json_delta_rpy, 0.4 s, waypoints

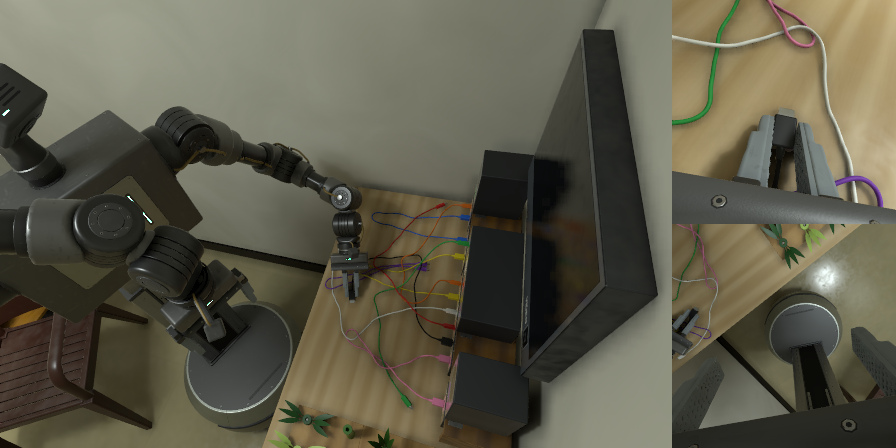R 455 40 468, 0 0 -100, 1 -100 0, 110. L 420 358 15, 50 -58 -64, -76 -65 0, 19. Base. Camera 835 32 1084, -47 37 -80, 74 66 -13

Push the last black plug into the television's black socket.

{"right": {"position": {"x": 0.1, "y": 0.1, "z": 0.0}}, "left": {"position": {"x": 14.4, "y": -0.2, "z": 72.4}, "rotation": {"roll": -0.1, "pitch": 0.4, "yaw": 2.7}, "grip": 0.00}}
